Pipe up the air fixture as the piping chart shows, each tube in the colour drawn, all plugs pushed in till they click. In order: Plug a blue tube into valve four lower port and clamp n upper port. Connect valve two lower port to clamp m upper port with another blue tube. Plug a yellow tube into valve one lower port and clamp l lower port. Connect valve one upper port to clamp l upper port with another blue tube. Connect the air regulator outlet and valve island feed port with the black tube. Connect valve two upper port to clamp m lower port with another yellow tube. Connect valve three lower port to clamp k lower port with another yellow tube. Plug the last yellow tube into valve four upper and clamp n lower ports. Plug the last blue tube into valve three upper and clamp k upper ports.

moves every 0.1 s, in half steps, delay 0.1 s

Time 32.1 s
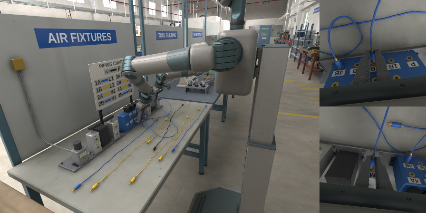C520 R476627609468593516454500411012e575560633 L452641561470594515454500411012e462528481

R471498513 L472498511
R463498517 L464498516
R463496517 L464498516
R464496516
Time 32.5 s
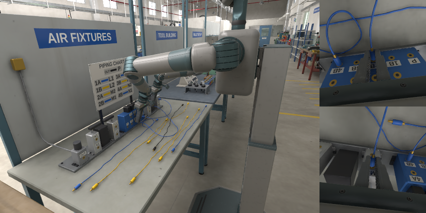C520 R474627610471594515454500411013e573559631 L449641562471595514454500411012e463529482

hold
hold
R486498505502498507500 L484498505505500506500
R500498497 L500498497
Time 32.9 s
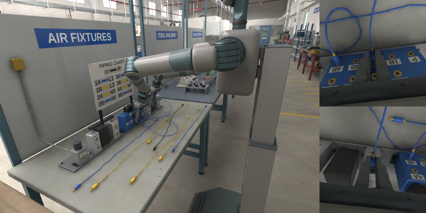C520 R473627611471594515454500411013e571559631 L448641563472595514454500411012e464530483

R508498493 L506498495
R508498493 L508498493
L505498494
hold
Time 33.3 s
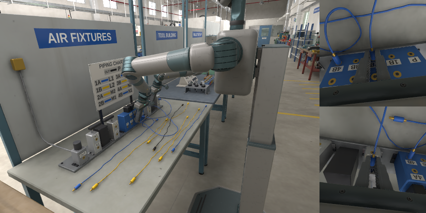C520 R473627611469594516455500411013e573559632 L448641563470594516454500411012e462529482

hold
R505498494500500500510 L504498495500500500510
hold
hold
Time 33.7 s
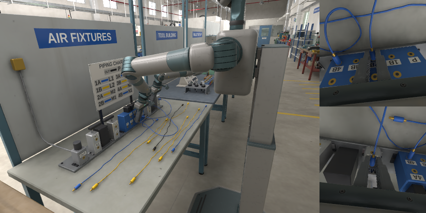C520 R473627610468593516455500411023e573559632 L448641563470594516454501411023e462529481

hold
R505486496 L504486495
R510468493 L512466491
R518454489500510500500 L517438480500496500500e489448487
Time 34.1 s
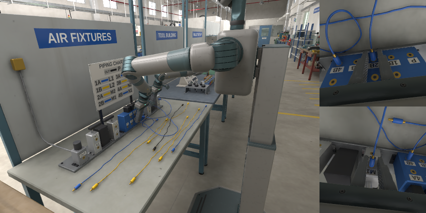C520 R474627610468593516455500411023e574559632 L449640562470594516454500411022e463529481

R525456483500522500503 L521416461500492500503e483434473
R525466479500534500500 L511416431500484500500e477432451
R527476477500540500500 L492438400498474499500
R525482476501544498500 L474460377498464499500
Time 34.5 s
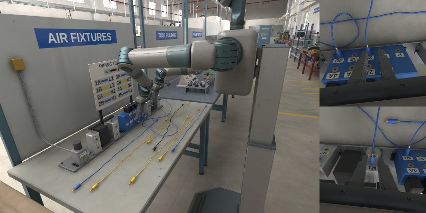C520 R477620608470593519445500416026e574557633 L452628557469594515458501409025e459518476

R525486479500544497500e477520478 L465474365498460499500
R527488477498544499500e477522478 L466480364500460500500
R528490479500544500500 L466482364500460500500
R528494479500544500500 L468488362498460499500
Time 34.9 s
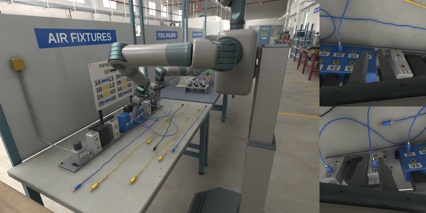C520 R482617604478594527423500437026e571560630 L445622532466594507482501402025e454512459

R529496477500544500500e473498485 L466492364498460499500e491490404
R530498480501544498500e472486491 L466496364498460499500e496492405
R528498479501544498500e469478495 L465498365498460499500e498510394
R529498477498544499500e470480493 L466498364498458499500e503526385
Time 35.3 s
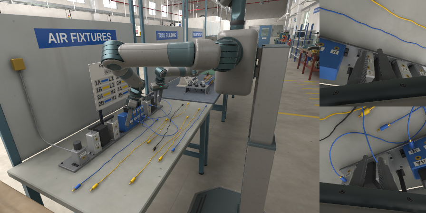C520 R487617600486594532408500460026e567561628 L439621508466594499507501400025e452510441

R531498478498544499500e473480493 L468498362498458499500
R531496478500544500500e473478493 L468498365499460502500
R532498477500542500500e473480493 L468498365499460502500
R531498478500542500500e473480493 L468498367499460502500
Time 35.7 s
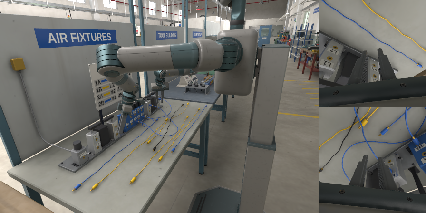C520 R492616596495594534401500486026e562557627 L432621484468594490532501405025e453513420

R531500478498544499500e475480494 L468498367500460500500
R528500479498544499500e476480492 L468502367500460500500e532524402
R531504478498544499500e478480493 L470508366498460499500e534530406
R531506478498544499500e479480495 L470518366497460500500e534528420
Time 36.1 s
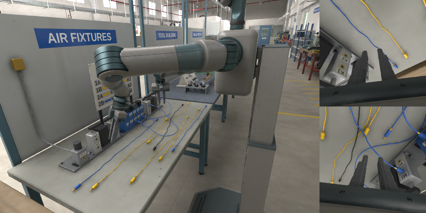C520 R497617592504594534401500513026e558553626 L426621460472594483554501416025e458513402

R530508480498544499500e482482494 L469528370497460500500e529522437
R527522483498540499500e484484495 L470540376499460502500e527522450
R523544485500536500500e485486494 L470550381500460500500e520526460
R518572489500526500500e483488493 L473556385500460500500e517528470
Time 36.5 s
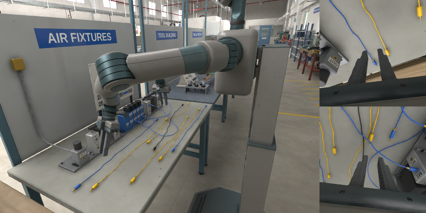C520 R501619589512594532406500535026e555550625 L421626440476594476571500429025e464518388

R512590494e489508487 L473558391499462502500e513528479
R507590498e495524486 L477552406499468502500
R506576499 L483540428499476502500
R502548501499500502500 L492522454499484502500
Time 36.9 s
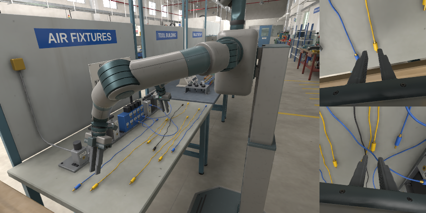C520 R503635587516594531411501546026e553551623 L415637419483594471586500449025e467523383

L498508479
R502506501
L503498500
hold
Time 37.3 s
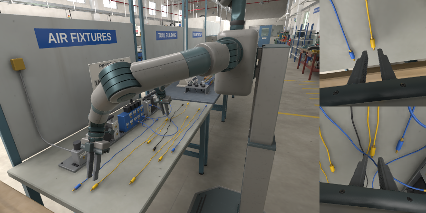C520 R503639587516594530411500546026e553554622 L414640414484594470589500454025e467524382

hold
hold
hold
R505500504 L505496504
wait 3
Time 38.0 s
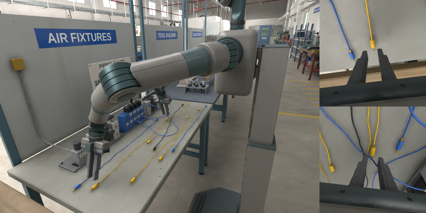C520 R503640588516594530411500546026e554554623 L414640415484594470589500454025e467524382

R502498501
hold
R502500501 L502498501
R503514500 L506512502
R504530501 L508528503
R504544501 L509542504
R504548501 L506548505
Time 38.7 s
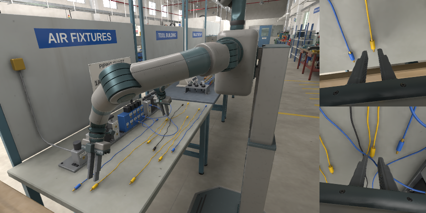C520 R503642588516594530411500546026e554555622 L414642415484594470589500454025e467526383

R506544499 L506544502
R504536498 L504536501
R504524498 L504520501
hold
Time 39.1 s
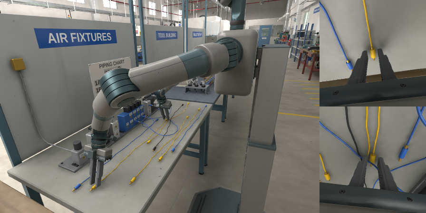C520 R504650588516594530411500546026e554559620 L415650415485594469589500454025e466530386

hold
R502502501499500502474 L502498501500502500474
hold
hold
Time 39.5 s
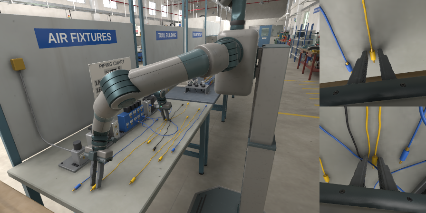C520 R504651587516594530411500546015e554560620 L415651415484594470589500454018e466531386

hold
hold
hold
R491492496
R479484487
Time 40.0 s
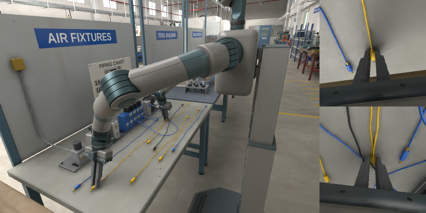C520 R504651587516594530411500546013e554560620 L415651415484594470588500453012e466531386

R462484477
R456490472 L503498500
R462504474
R473514483502500501512
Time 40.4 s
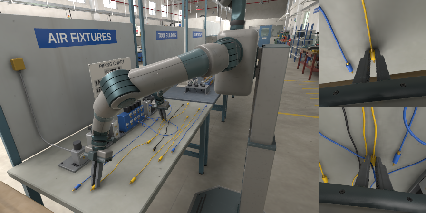C520 R498649584516594530411500546013e549559616 L415651415484594470588500453012e466531386

R486514492
hold
hold
hold
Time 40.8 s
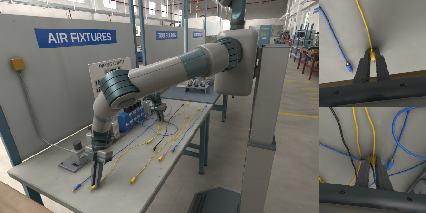C520 R494651582516594531411500546013e546560612 L415651415484594470588500453012e466531386

hold
hold
hold
hold
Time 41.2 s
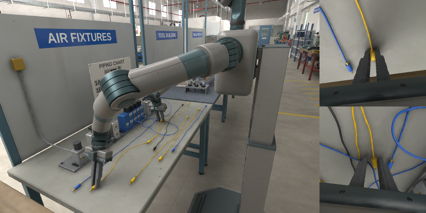C520 R494651582516594531411500546025e546560612 L415651415484594470588500453012e466531386

hold
R501496498
R497492488
R491488476
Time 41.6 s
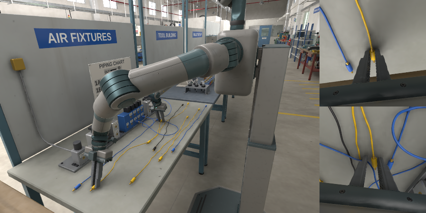C520 R494651582516594530411500546025e546560612 L415651415484594470588500453012e466531386

R485486469
R487488471
R491492481
hold
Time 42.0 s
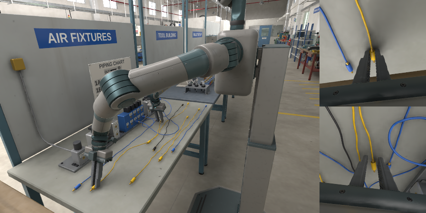C520 R492649577515594530411500546025e543560609 L415651415484594470588500453012e466531386

hold
R503498500
hold
hold
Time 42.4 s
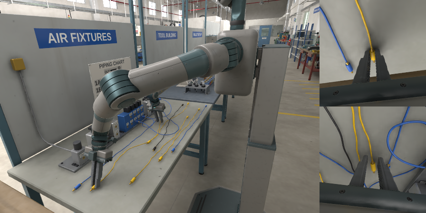C520 R491649576516594530411500546025e542560609 L415651415484594470588500453012e466531386

hold
hold
R504500505500494500500
R504502508500488500500
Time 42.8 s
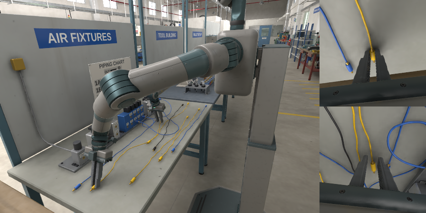C520 R491649576515594530411500546025e542560609 L415651415484594470588500453012e466531386

R505502511500484500500
R507502510500482500500
R507502510500480500500
R507502510500480500500
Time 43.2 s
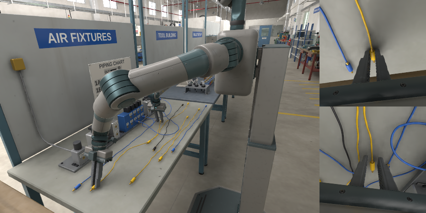C520 R491650578513594532408500538025e543560610 L415651415484594470588500453012e466531386

R505502514500480500500
R507504515500482500500
R507504520500486500500
R509506524
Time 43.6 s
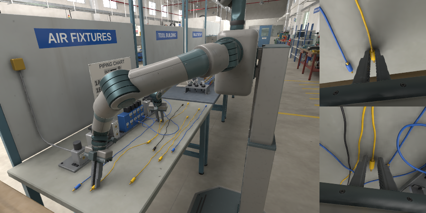C520 R492651580509594533403500525025e545559612 L415651415484594470588500453012e466531386

R507504520
hold
hold
R502498501500500500475
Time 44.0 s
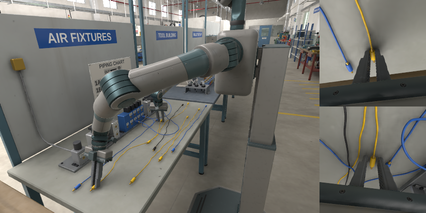C520 R493652583508594533403500523025e547558614 L415651415484594470588500453012e466531386

hold
hold
hold
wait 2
R503474500 L505476506
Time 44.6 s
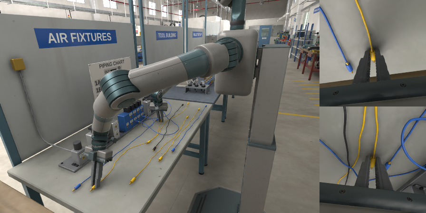C520 R493651583508594533403500523013e547558614 L415651415484594470588500453012e466531386

R501448498 L508452516502504501500e499474494
R502412497 L511428533502516501500
R504390495 L513418549500528500500
R501374496 L515414563500538500500
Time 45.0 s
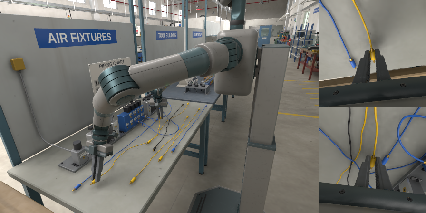C520 R493641582508594533403500523013e546554616 L416643419482594471586501448012e466527384

R498374493498496499500 L515414568500542500500
R484396481501484498500 L514420572500544500500
R471424469501472498500 L516426576500544500500
R458456456501462498500 L518440580497546500500
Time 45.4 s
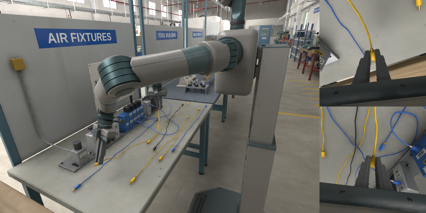C520 R492623581506594533402500520013e545543620 L418630429476594476572501431012e467520382

R450474453500456500500 L519452586499546502500e481474529
R450488453500454500500 L520468594500546500500
R449492455500454503500 L520478601500544500500
R450496453500454503500 L522488605500544500500
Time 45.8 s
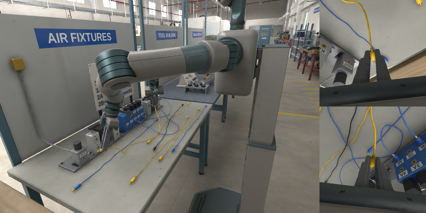C520 R482617572498594534400501491013e538538614 L421621446469594484547501412012e465516385

R448498452500454503500 L523494607500544500500
R447498451500454500500 L523496607500546500500
R448498452500454500500 L522498608502546501500e472498569
R450502453500454500500 L524498609502546501500
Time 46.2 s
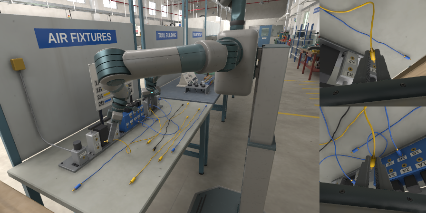C520 R473617565489594533406500467013e532536608 L424620463466594492524500403012e460515395

R453506453499454502500 L524500609500544500500
R455514457500454503500 L525504608500544500500
R458522459500454503500 L522510605500544500500
R462534464499454502500 L521520603502546501500
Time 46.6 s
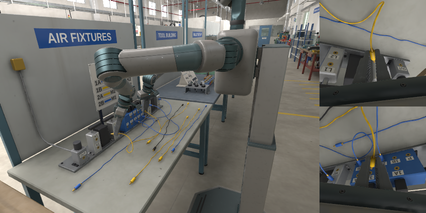C520 R464618556480594529419500442013e528535603 L428621482465594501497500400012e456515408

R463542466499454502500 L521528600502546501500e484514575
R467548468499454502500 L522538598502546501500
R469556472500456503500 L518548593502542501500
R467568484500464503500 L506562576500532500500
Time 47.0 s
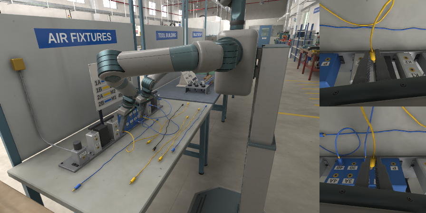C520 R456627549472594521441500419013e526538600 L432627502467594512466500406012e453517420

R466578495500476500500 L491574556502522501500
R468568506500488500500 L480564535
R471544513 L476542522502504501500
R481520509 L482518511
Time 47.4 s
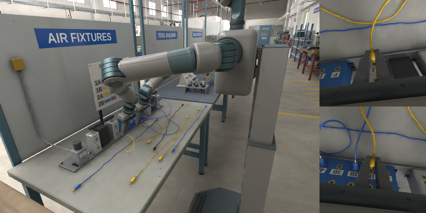C520 R450639549469594517453501412013e525544595 L430639512469594517454500411012e453525431

hold
hold
R503498502 L502496501
hold
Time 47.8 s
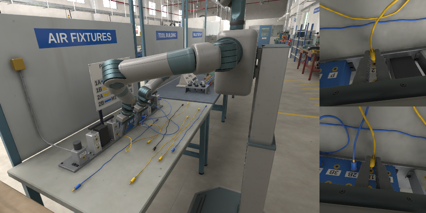C520 R448641550469593517453500412013e525546594 L428641513469593517454500411012e453527433

hold
hold
R498498503500498500500 L499498504
R494496505 L495500506500502500500
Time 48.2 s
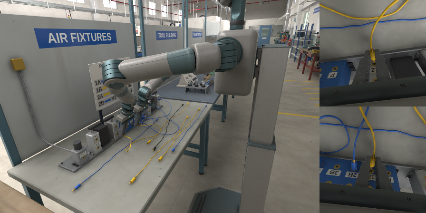C520 R448641550469593517453500412013e525546594 L428641513469593517454500411012e453527433

R488496506 L491500508
R487496508 L488498509
R482498511 L483498510
R478498513 L476496512
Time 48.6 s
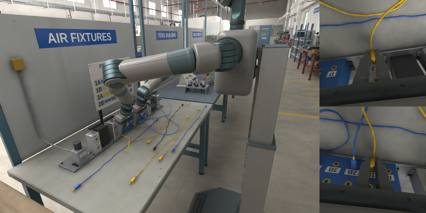C520 R445641551469593517454500411013e525546593 L426641514469594517453500412013e453527434

R470498517 L470498517
R467500518 L466498520
R470500517 L470498517
hold
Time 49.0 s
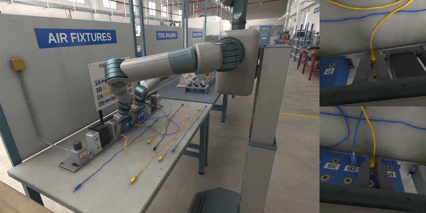C520 R443641552470594516454501411013e524546591 L423641515471594516453500412013e453527437

hold
R482500511 L482498511
R494500505 L494498505
R506500499 L506498499
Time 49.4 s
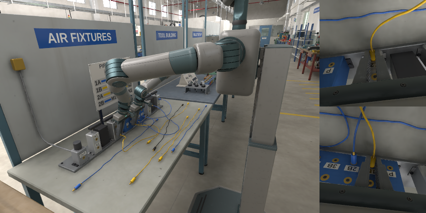C520 R443641552471594516454501411013e524546591 L423641515471594515453500412012e453527438

R507500498 L508498499
Le500496497
hold
R504498501
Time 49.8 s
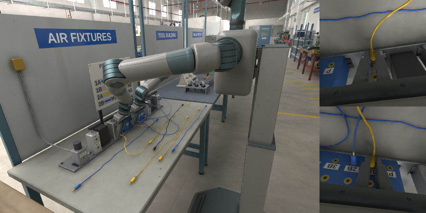C520 R443641552469594517454501411013e524546593 L423641515469594517453500412012e452527436

hold
R504498501499500502510 L504498501500502500510
hold
R506498499 L506496499
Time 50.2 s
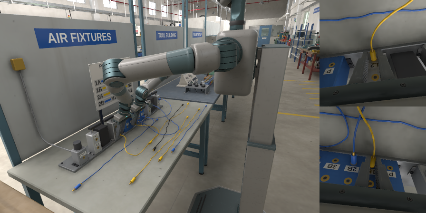C520 R443641552468593517454500411023e524546593 L424641515469594517453501412022e452526436

hold
R503494500 L504494498
R510478497 L508478496
R518456493 L516456492499498502503
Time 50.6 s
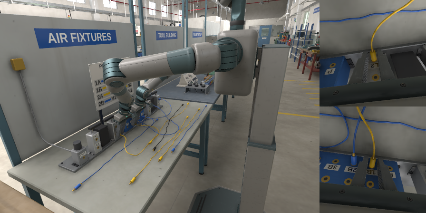C520 R443641552468593516454500411023e525546593 L424641515469594517453501412022e452526436

R530426493500504500503 L521426481499494502500
R540408497500510500500 L523410465500490500500
R542412511500522500500 L507414440500478500500
R539432524501534498500 L488432422500466500500
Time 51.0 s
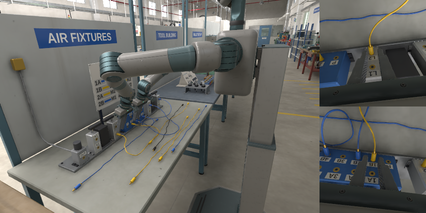C520 R448628551468593517451499413026e525539597 L427628511468593516456500410025e452520430

R538450536501542498500e500484507 L473448408498458499500e508468439
R538460540498544499500 L468460405500456497500e510472443
R541468545498544499500 L466466401498456499500
R544476548500544500500 L467476399498456499500
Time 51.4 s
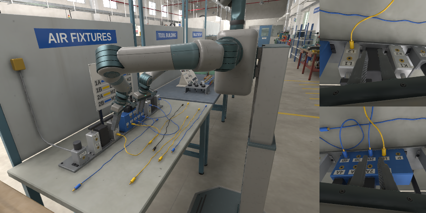C520 R455619557474593524431500428026e526534601 L422619494466594508480501402025e454513418

R546484549500544500500 L469482397500456500500
R548490550500544500500 L465490395500456500500
R549496551500544500500 L465496395500456500500
R549498551500544500500 L465498395498456499500
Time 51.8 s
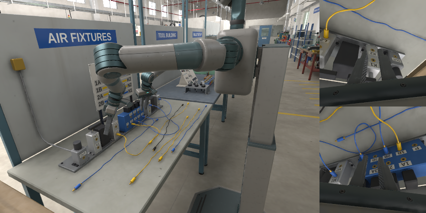C520 R462617565481593530414499449026e530534606 L415617476465594498507501400025e456511406

R549498551500544500500 L467498396498456499500e515500459
R549500551498544499500 L468498395497456500500e514498463
R549506548500544497500 L468498395499456502500
R544514545500544497500 L467500396499456502500
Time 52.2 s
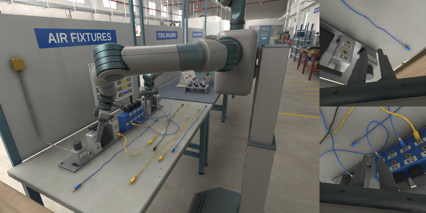C520 R470617573489594533404499471026e534535611 L410617460467594490530500405025e459512397

R539524541500544500500 L467508399500456500500
R536532536500544500500 L469518403498456499500
R531542533500544500500 L470530409498456499500
R529552529500544500500 L472542413498456499500
